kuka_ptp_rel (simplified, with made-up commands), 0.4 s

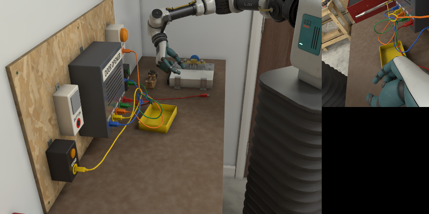R joints -7 83 86 136 -86 -19, 298 -422 159, -56 58 -58, 81 53 -24, 12, tips 14 28 124, 15 66 125, 6 44 74, -10 40 66, -22 39 59. Torso joints 388. Base. Camera 881 722 700, -35 -80 -49, -91 41 -2

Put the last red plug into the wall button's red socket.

PTP_REL {A1 -2.10, A2 -4.84, A3 0.32, A4 -7.78, A5 -5.85, A6 -21.92}
